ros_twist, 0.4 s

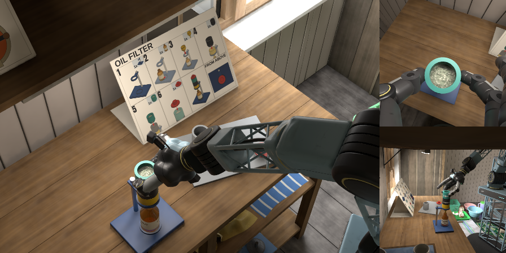R 678 6 286, 65 -5 -76, -8 -100 0, 52, tips 0 -39 176, 30 95 176, 0 36 178, -30 97 176. Camera 249 719 1480, 26 -58 -77, -91 -42 1

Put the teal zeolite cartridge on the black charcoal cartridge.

twist: {linear: {x: 0.000, y: -0.001, z: -0.011}, angular: {x: 0.00, y: 0.00, z: 0.00}}
gripper: {position: 0.037}
thumb: {thumb_x: 0.000, thumb_y: 0.000, thumb_z: 0.000}
index: {index_x: 0.000, index_y: 0.000, index_z: 0.000}
middle: {middle_x: 0.000, middle_y: 0.000, middle_z: 0.000}
ring: {ring_x: 0.000, ring_y: 0.000, ring_z: 0.000}
